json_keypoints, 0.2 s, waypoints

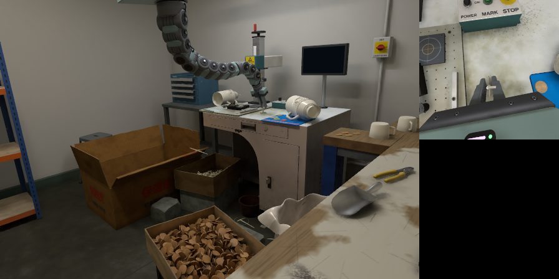R 815 65 801, 42 5 -90, 27 -96 7, 17. Base. Camera -595 -1472 1154, 50 82 -27, 85 -53 -5
{"arm": {"points": [764.4, 59.2, 909.9, 810.5, 82.7, 800.0, 820.3, 47.5, 802.8]}, "base": [0.0, 0.0, 0.000]}

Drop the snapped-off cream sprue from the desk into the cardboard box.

{"arm": {"points": [764.5, 59.2, 909.7, 812.7, 74.8, 800.4, 818.1, 55.5, 801.9]}, "base": [0.1, 0.0, 0.000]}
